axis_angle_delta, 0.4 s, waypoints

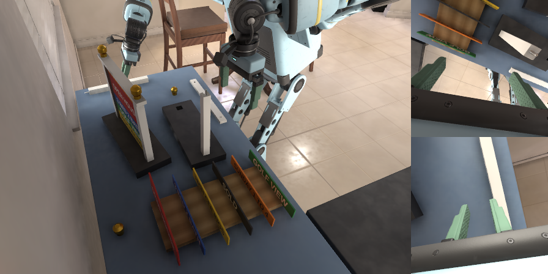R 567 -266 88, 37 -10 -92, -25 -97 1, 36. L 469 368 319, 0 0 -100, 0 -100 0, 110. Base. Camera 898 827 761, -41 -59 -70, -82 57 0

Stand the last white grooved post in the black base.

right position: 0.3 -4.5 -2.1; rotation: 0.38 0.84 0.38 4.9
left position: 0.0 0.0 0.0
base: 0.0 0.0 0.0
